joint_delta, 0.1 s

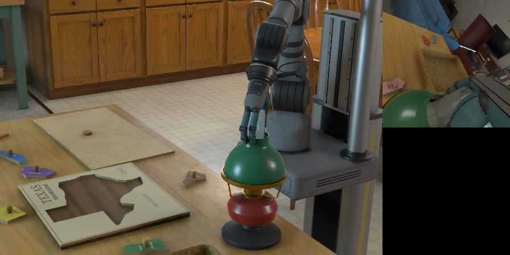R joints -41 7 3 92 -9 46 15, 410 328 248, -3 -1 -100, 84 54 -3, 52, tips 12 5 104, 18 70 106, 3 69 105. Torso joints 482. Base. Camera 1151 1360 720, -46 -82 -34, -87 49 1

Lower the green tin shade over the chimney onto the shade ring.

R500501500494501505499502t500499500i500502500m500502500 B500500500
